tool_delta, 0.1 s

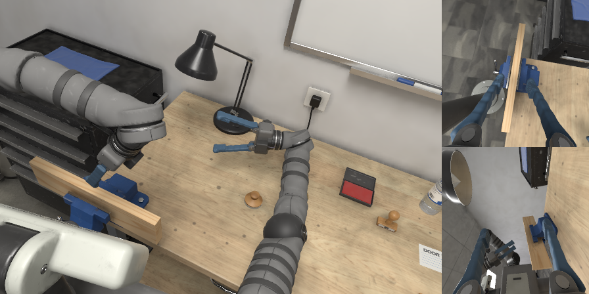R 56 688 748, -100 0 8, 0 100 0, 124. L -229 624 516, -48 85 22, 43 1 90, 53. Camera 891, 6 71 70, 100 -9 0

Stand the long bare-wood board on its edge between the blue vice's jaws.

done
